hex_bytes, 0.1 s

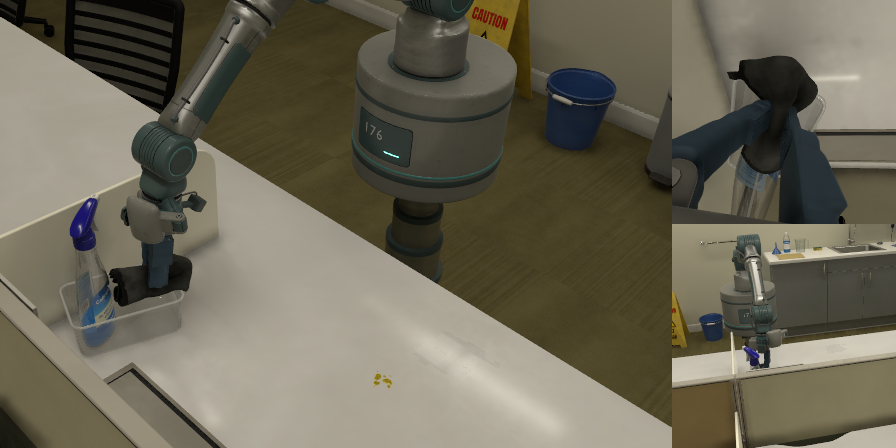R -262 923 1065, -12 99 -6, 46 0 -89, 15. Camera 1022, 3 60 80, 100 -5 0

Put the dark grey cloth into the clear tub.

8017FC8C5800800800FFF
